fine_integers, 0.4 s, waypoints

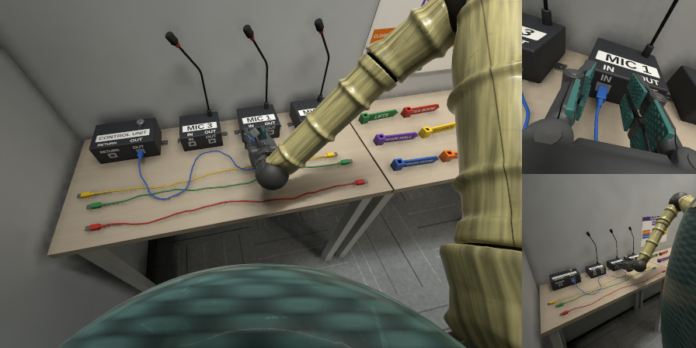R 719 9 74, 93 19 -30, 20 -98 0, 44. Base. Camera 125 -2 633, 61 -1 -79, -1 -100 0
71934,865,7354,-24330,-2502,-17770,4394,0,0,0

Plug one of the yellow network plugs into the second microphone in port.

68862,-6751,9704,-27251,3736,-18110,5002,9,0,-2
